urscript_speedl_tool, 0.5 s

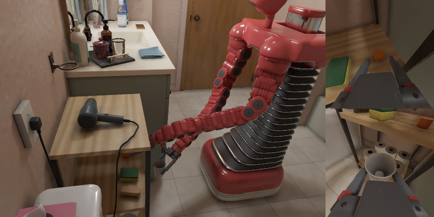R 19 1010 944, -66 50 -56, -65 0 76, 66. L -126 879 956, -80 60 7, 9 1 100, 59. Camera 1370, 2 53 85, 100 -4 0

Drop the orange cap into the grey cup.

speedl(in_tool([0.000, 0.000, 0.000, 0.00, 0.00, 0.00]), a=5) # right
rq_move(61) # right
speedl(in_tool([-0.007, -0.004, 0.082, 0.00, 0.01, -0.01]), a=5) # left
rq_move(68) # left
